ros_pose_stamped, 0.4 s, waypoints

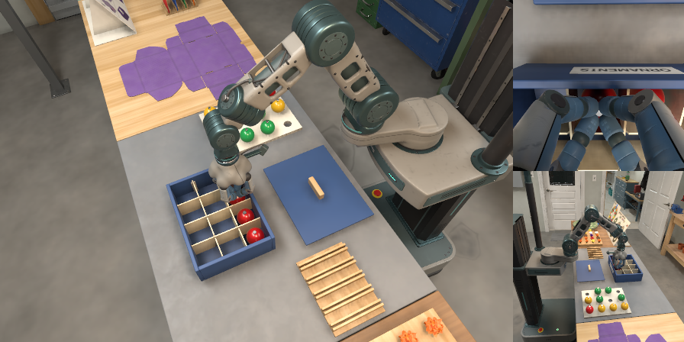R 597 -31 79, 0 0 -100, 65 76 0, 7, tips 0 -13 157, 13 0 157, 0 13 157, -12 0 157. Base. Camera 662 509 931, -14 -56 -82, -94 33 -7
pose: {position: {x: 0.5971, y: -0.0305, z: 0.0788}, orientation: {x: -0.347, y: -0.938, z: 0.000, w: 0.002}}
gripper: {position: 0.0072}
thumb: {thumb_x: 0.0000, thumb_y: -0.0127, thumb_z: 0.1571}
index: {index_x: 0.0135, index_y: 0.0000, index_z: 0.1571}
middle: {middle_x: 0.0000, middle_y: 0.0135, middle_z: 0.1574}
ring: {ring_x: -0.0123, ring_y: 0.0000, ring_z: 0.1572}
base: {forward: 0.0000, left: 0.0000, turn_left: 0.000}

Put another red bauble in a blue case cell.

pose: {position: {x: 0.5965, y: -0.0313, z: 0.0715}, orientation: {x: -0.347, y: -0.938, z: -0.001, w: 0.000}}
gripper: {position: 0.0051}
thumb: {thumb_x: 0.0000, thumb_y: -0.0117, thumb_z: 0.1571}
index: {index_x: 0.0145, index_y: 0.0000, index_z: 0.1571}
middle: {middle_x: 0.0000, middle_y: 0.0125, middle_z: 0.1573}
ring: {ring_x: -0.0133, ring_y: 0.0000, ring_z: 0.1572}
